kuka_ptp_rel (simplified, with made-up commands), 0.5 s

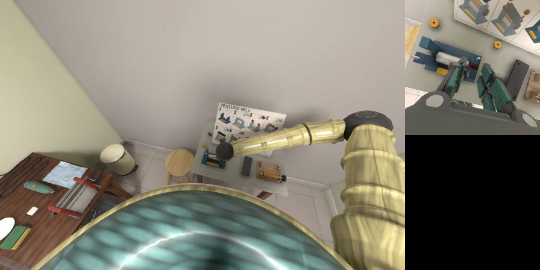R joints 87 28 60 126 43 75 111, 566 -7 110, 41 -1 -91, 2 -100 2, 34. Torso joints 821. Camera 123 17 863, 60 15 -78, 24 -97 0

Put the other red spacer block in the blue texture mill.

PTP_REL {A1 5.01, A2 -8.55, A3 2.25, A4 -13.25, A5 20.18, A6 -4.67, A7 -26.19}
GRIP(41.1)
